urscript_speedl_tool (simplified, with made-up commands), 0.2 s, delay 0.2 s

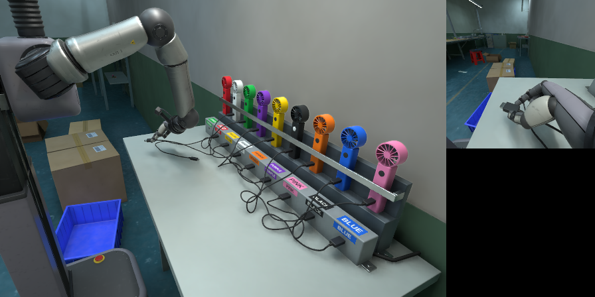R -254 407 933, -73 69 -6, -8 1 100, 7, tips 13 26 104, 13 52 106, 5 38 53, -9 36 48. Base. Camera 1269, 0 43 90, 100 -1 0

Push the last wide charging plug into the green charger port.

speedl(in_tool([0.004, -0.003, 0.001, 0.00, 0.00, 0.00]), a=5)
rq_move(255)
set_thumb([0.000, 0.000, 0.000])
set_index([0.000, 0.000, 0.000])
set_middle([0.000, 0.000, 0.000])
set_ring([0.000, 0.000, 0.000])
set_base([0.008, 0.001, 0.00])
